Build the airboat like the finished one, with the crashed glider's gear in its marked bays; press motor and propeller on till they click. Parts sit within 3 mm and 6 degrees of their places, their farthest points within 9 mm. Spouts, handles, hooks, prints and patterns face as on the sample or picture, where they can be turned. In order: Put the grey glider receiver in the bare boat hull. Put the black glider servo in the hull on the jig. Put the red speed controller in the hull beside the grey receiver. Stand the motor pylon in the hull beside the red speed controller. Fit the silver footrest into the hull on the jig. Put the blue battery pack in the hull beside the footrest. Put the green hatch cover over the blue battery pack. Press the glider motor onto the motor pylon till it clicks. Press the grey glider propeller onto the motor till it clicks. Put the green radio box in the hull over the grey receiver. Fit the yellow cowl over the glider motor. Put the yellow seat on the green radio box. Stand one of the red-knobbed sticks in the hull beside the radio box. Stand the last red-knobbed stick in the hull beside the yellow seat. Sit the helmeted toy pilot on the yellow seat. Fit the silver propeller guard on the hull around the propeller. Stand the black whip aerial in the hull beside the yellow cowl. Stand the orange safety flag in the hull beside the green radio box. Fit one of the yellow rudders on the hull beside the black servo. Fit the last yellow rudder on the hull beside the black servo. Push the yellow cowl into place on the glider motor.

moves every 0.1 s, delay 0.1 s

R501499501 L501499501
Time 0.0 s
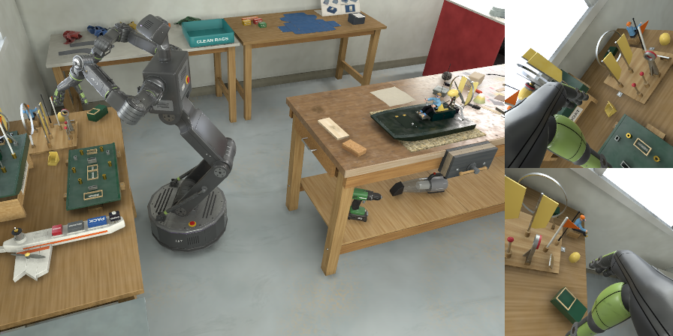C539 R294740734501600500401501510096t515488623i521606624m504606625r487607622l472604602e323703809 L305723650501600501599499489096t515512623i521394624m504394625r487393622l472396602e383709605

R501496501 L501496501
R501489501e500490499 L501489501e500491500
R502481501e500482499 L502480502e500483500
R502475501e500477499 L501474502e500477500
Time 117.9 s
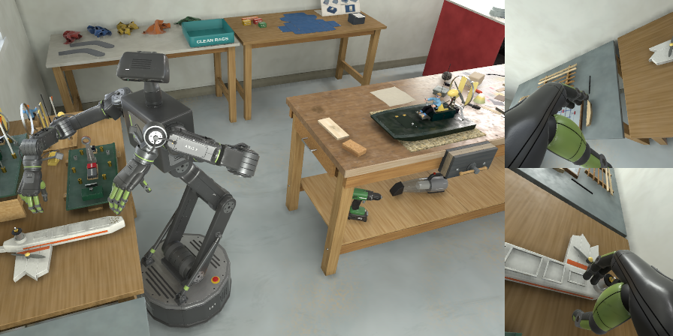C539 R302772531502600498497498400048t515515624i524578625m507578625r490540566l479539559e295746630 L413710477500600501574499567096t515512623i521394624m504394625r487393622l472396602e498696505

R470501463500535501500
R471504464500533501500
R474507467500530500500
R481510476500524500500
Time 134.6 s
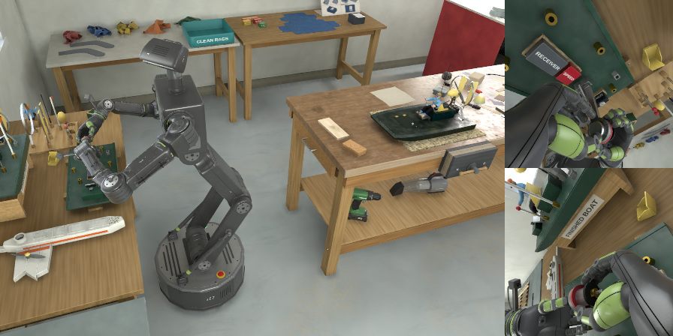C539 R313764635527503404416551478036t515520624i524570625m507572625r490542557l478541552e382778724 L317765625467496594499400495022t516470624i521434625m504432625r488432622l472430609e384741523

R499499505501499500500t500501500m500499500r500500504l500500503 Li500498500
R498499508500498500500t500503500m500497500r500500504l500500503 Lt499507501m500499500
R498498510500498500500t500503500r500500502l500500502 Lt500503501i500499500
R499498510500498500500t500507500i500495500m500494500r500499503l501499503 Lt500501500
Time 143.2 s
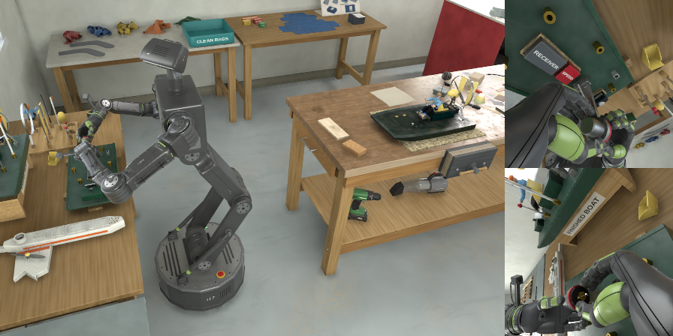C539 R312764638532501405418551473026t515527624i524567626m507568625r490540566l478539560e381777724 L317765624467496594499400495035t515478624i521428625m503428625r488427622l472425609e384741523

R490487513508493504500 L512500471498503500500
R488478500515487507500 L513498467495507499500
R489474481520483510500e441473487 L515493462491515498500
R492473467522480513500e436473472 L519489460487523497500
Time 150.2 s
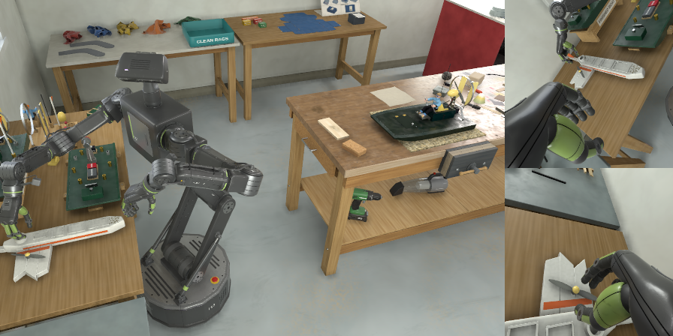C539 R300776498513599503481506402032t515524624i524570626m507571625r490540566l478539560e305743596 L416733488499600502598501478036t515479624i521428625m503428625r488427622l472425609e501715506

R495531484496494509500
R498523492497496505500
R499512498498498503500
hold
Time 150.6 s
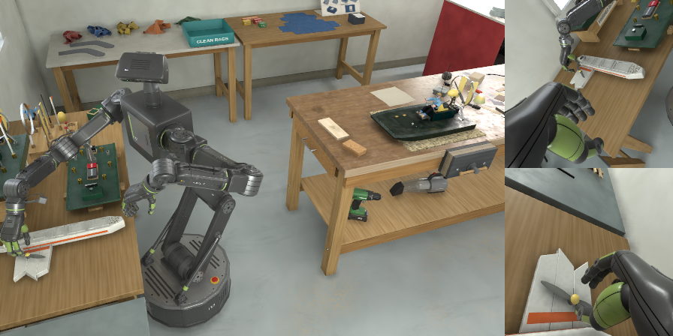C539 R298788492502600500489500401032t515524624i524570626m507571625r490540566l478539560e311747591 L416733488499600502598501478036t515479624i521428625m503428625r488427622l472425609e501715506

hold
hold
R501505501499500500500
R501512501
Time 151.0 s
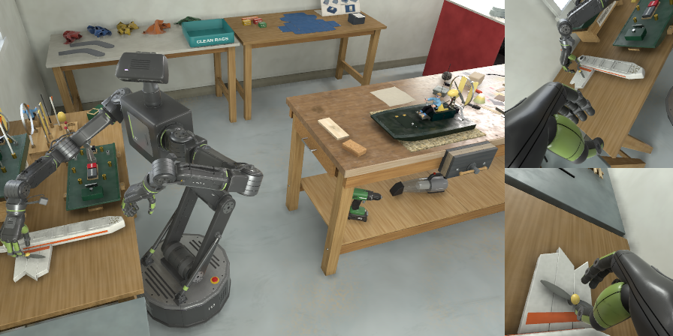C539 R298789492501600499489499401032t515524624i524570626m507571625r490540566l478539560e311747591 L416733488499600502598501478036t515479624i521428625m503428625r488427622l472425609e501715506

R500516502
R500515501t500505500i500494500m500495500
R500513501500500499500
R501509501i500494500m500495500
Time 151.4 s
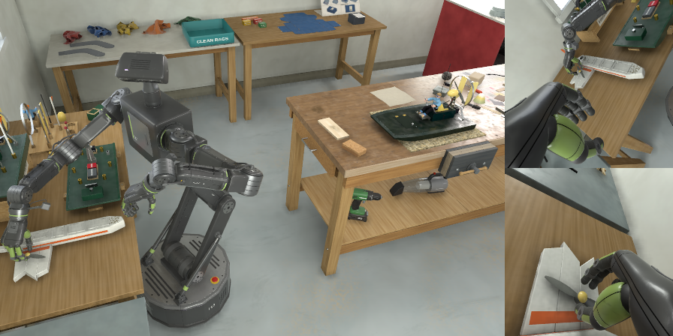C539 R298795491501600498490499401027t515526624i524567626m507568626r490540566l478539560e312750591 L416733488499600502598501478036t515479624i521428625m503428625r488427622l472425609e501715506

R501504502t500504500i500494500m500494500
Ri500494500m500495500
Rt500504500i500494500m500494500
Rt500504500i500494500m500494500
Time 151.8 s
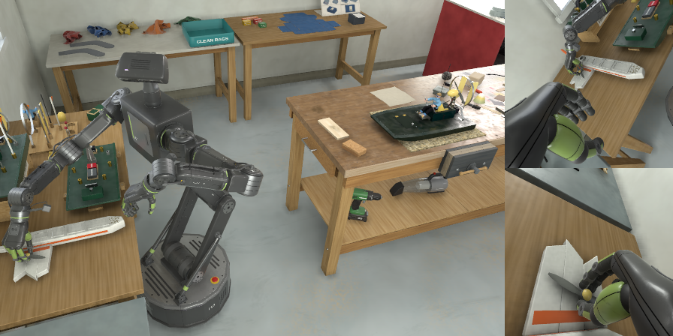C539 R298797491502600498490499401015t515530624i524560626m507561626r490540566l478539560e313751591 L416733488499600502598501478036t515479624i521428625m503428625r488427622l472425609e501715506

Rt500504500i500493500m500494500
Rt500501499i499498499m500499499
Rt501510497i498496498m499496498r500500499l500500499
Rt502520493i498493496m499493495r500500497l501500497
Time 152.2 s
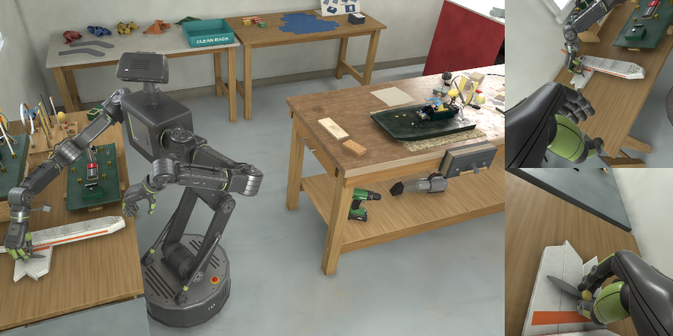C539 R298797491502600498490499401012t515530625i524556626m507558626r490540566l478539560e313751591 L416733488499600502598501478036t515479624i521428625m503428625r488427622l472425609e501715506

R500497501t502517495m499493497 L499499503t500501500i500499500m501499500r500499500l500499500
R500489502i499492497m500492496r500500497l501501497 L492500509501500500500
R501477504r500500497l501500497 L484502517502499500500m500499500
R504464512t501515495l500500498e486491511 L474504527507497498500
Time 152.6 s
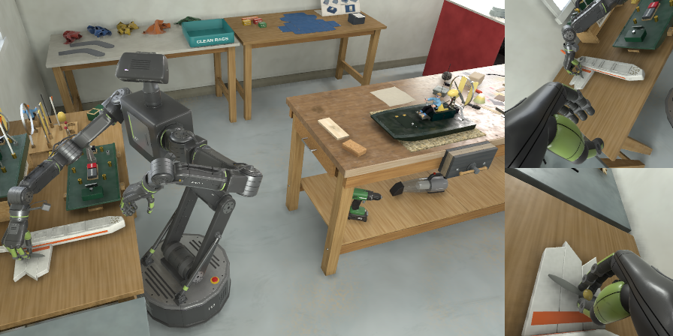C539 R299795492502600498490499401008t515533624i524555625m506558625r491540562l479539556e313750591 L413733490499600503598501478037t515479624i521427625m504427625r488426622l472424609e501715505

R507456521r500500497l500500498e481491519 L466506534514495497500
R510452532t501516495m499491496l500500498e478493526 L460509540519494497500
R511452541500501499500t501518494i498492497m499490496r499500497l500501498e478495531 L459511542522493497500
R511455548500502497500t502521492i497490496m499489495r499501498l500501498e479495535 L460512543525492497500
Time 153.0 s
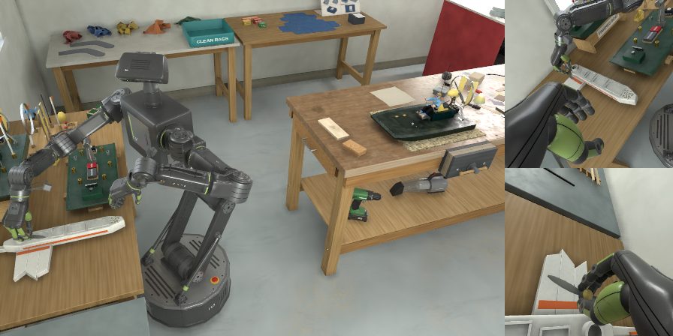C539 R302774504502600498489498401008t515533624i524555625m506558625r490540559l479540553e303747603 L397737508503596529599500487037t515479624i521427625m504427625r488426622l472424609e490715495

R509458552499504494500t502521492 L462514544527490498500
R506463555498508489500m499488494r500501499l500501499 L464517545528490499500
R504466557498511485500r500501499l500501499 L465518545528490500500
R502468559497512483500 L466519546529490501500
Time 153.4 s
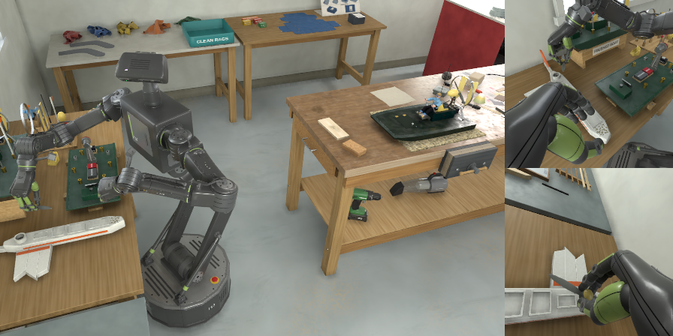C539 R305760523512599495480497402007t515534624i523555625m505558625r490541557l478541552e297746616 L382743525501580560600500499038t515479624i521427625m504427625r488426622l472424609e482716489

R500471561496512482500 L468521547529489502500
R498475563495513481500r500502499 L470523548528489504500e476522491
R497477565493514480500 L471523549528489505500e469526491
R497480566492514480500 L471523550527490505500
